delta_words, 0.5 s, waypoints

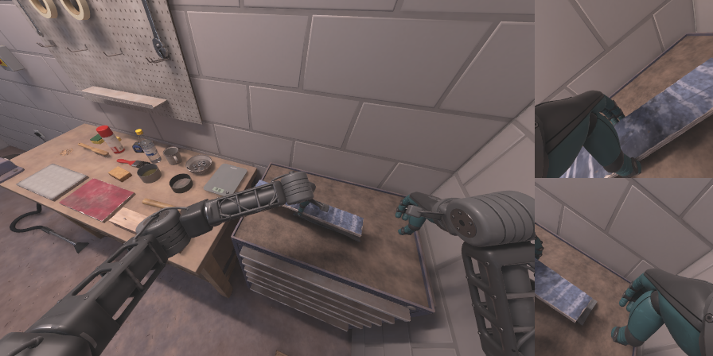R 359 427 237, 0 100 0, 41 0 91, 36, tips 15 21 124, 21 72 125, 4 72 125, -13 72 122. L 137 551 382, 0 100 0, -45 0 -89, 67, tips 15 -6 125, 21 -87 125, 4 -88 125, -13 -87 122. Base. Head 24 47. Camera 745, 0 73 68, 100 0 0

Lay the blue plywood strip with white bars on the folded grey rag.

R right 0 tipaway 0 open 1t500499500i500500500m500500500r500500500 L right 91 down 52 near 4 ccw 1 close 15t500478499i500512500m500506499r500503500 B500500500 E499500
